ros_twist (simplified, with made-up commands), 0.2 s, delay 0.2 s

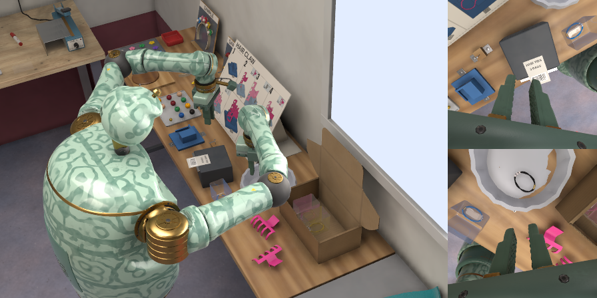R 502 44 150, 0 0 -100, 72 -70 0, 18. L 472 273 231, 0 0 -100, -79 -61 0, 20. Base. Camera -261 -1221 1479, 35 68 -64, 85 -51 -8

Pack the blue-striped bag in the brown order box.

right_twist: {linear: {x: -0.118, y: 0.141, z: -0.047}, angular: {x: 0.03, y: -0.01, z: 1.14}}
right_gripper: {position: 0.018}
left_twist: {linear: {x: 0.000, y: 0.000, z: 0.000}, angular: {x: 0.00, y: 0.00, z: 0.00}}
left_gripper: {position: 0.020}
cmd_vel: {linear: {x: 0.000, y: 0.000}, angular: {z: 0.00}}
